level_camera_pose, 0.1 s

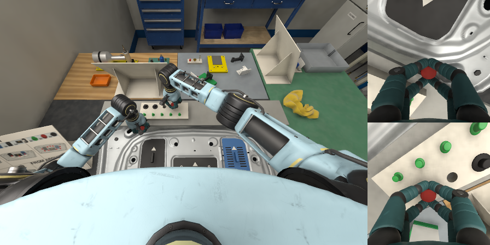R -60 589 397, 0 100 0, -87 0 49, 0, tips 19 -6 130, 19 6 130, -19 5 129, -19 -6 129. L -225 610 258, 0 100 0, -87 0 -50, 0, tips 19 5 130, 19 -7 130, -19 -6 130, -19 6 130. Base. Head 0 64. Camera 634, 0 90 43, 100 0 0
R485647349500600500413500549000t500500500i500500500m500500500r500500500 L444652314500600500413500450000t500500500i500500500m500500500r500500500 B500500500 E500500

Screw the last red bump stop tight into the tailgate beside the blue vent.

R486640349500600500412500548000t500507497i500489494m500490495r500511495 Lt499490495i500516492m500517491r500484491
